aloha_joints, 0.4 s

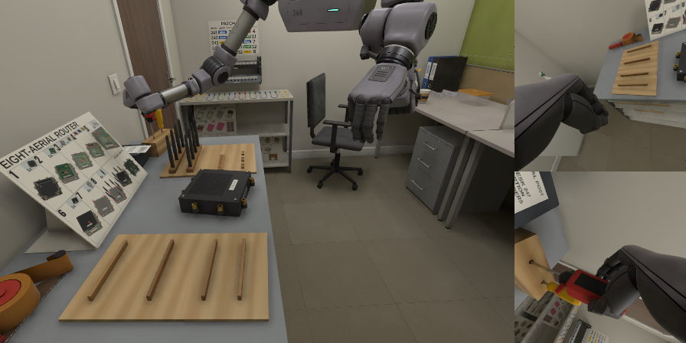R joints 17 29 59 -37 -96 26, 336 -667 1089, -83 -37 -43, 44 -90 -8, 36, tips 13 13 124, 22 65 125, 5 64 125, -12 63 122, -31 61 109. L joints 8 12 127 19 -97 -3, 468 281 1167, 1 0 -100, -97 25 -1, 0, tips 14 -39 124, 21 -48 125, 5 -49 125, -11 -51 122, -29 -52 109. Torso joints 676. Base. Camera 1012 408 1366, -72 -51 -47, -57 82 -3
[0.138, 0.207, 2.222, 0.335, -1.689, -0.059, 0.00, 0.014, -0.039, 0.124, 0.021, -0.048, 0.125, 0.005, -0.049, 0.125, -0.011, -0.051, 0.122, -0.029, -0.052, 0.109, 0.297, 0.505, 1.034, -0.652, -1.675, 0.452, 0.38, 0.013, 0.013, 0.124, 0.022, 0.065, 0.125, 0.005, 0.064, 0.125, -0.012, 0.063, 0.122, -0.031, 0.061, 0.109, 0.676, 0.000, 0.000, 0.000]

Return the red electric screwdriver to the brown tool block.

[0.138, 0.206, 2.222, 0.335, -1.688, -0.060, 0.00, 0.015, -0.043, 0.123, 0.021, -0.049, 0.124, 0.005, -0.049, 0.124, -0.012, -0.051, 0.122, -0.029, -0.052, 0.109, 0.342, 0.455, 0.825, -0.701, -1.549, 0.567, 0.22, 0.015, 0.053, 0.112, 0.020, 0.046, 0.118, 0.005, 0.053, 0.121, -0.012, 0.059, 0.120, -0.030, 0.058, 0.108, 0.676, 0.000, 0.000, 0.000]
